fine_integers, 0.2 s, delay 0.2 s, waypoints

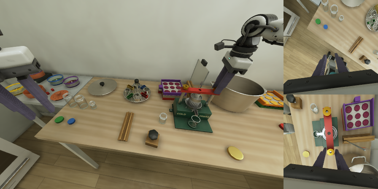R 532 -379 205, 0 0 -100, 93 -36 0, 37. L 333 301 277, 0 0 -100, 57 -82 0, 36. Base. Head 0 41. Camera 154 0 501, 75 0 -66, 0 -100 0
53244,-37947,20549,25929,17735,-3,3677,33275,30139,27721,29966,9398,47,3585,0,0,0,7,7222

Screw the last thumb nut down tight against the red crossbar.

53242,-37946,20569,20459,23860,-12,3677,33257,30164,27718,29981,9397,34,3584,-1,-1,-1,-41,7220
